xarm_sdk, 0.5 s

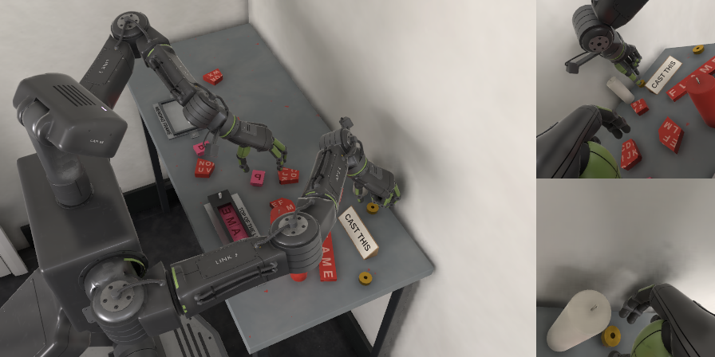R 663 -66 48, 0 0 -100, 86 -51 0, 44, tips 15 17 124, 23 76 125, 6 76 125, -10 40 66, -21 39 60. L 441 99 107, 15 -5 -99, -91 38 -15, 66, tips 15 -6 125, 24 -88 126, 7 -87 125, -10 -41 66, -21 -40 59. Base. Camera 78 -719 1116, 27 59 -76, 91 -42 0
right.set_servo_cartesian([663.0, -66.1, 47.7, 179.7, 0.1, 59.0])
right.set_gripper_position(386)
right.move_thumb(14.8, 17.4, 124.2)
right.move_index(23.4, 76.0, 124.9)
right.move_middle(6.1, 76.1, 125.5)
right.move_ring(-9.9, 40.5, 66.4)
right.move_little(-21.3, 39.4, 59.7)
left.set_servo_cartesian([440.5, 99.4, 107.2, -171.3, 0.7, -112.4])
left.set_gripper_position(587)
left.move_thumb(14.9, -6.2, 124.6)
left.move_index(24.1, -87.5, 125.7)
left.move_middle(6.8, -87.4, 125.4)
left.move_ring(-9.9, -40.5, 66.0)
left.move_little(-21.1, -39.5, 59.5)
base.move(0.0, 0.0, 0.0)

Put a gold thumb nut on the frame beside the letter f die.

right.set_servo_cartesian([664.5, -65.5, 34.7, 179.7, 0.1, 59.0])
right.set_gripper_position(390)
right.move_thumb(14.6, 17.1, 124.4)
right.move_index(23.4, 76.2, 124.9)
right.move_middle(6.1, 76.4, 125.2)
right.move_ring(-9.9, 40.5, 66.6)
right.move_little(-21.0, 39.4, 59.7)
left.set_servo_cartesian([440.6, 99.5, 107.1, -171.3, 0.7, -112.4])
left.set_gripper_position(583)
left.move_thumb(14.6, -5.7, 124.7)
left.move_index(24.1, -87.7, 125.6)
left.move_middle(6.8, -87.7, 125.3)
left.move_ring(-9.9, -40.6, 65.3)
left.move_little(-20.8, -39.5, 59.5)
base.move(-0.1, 0.0, 0.0)
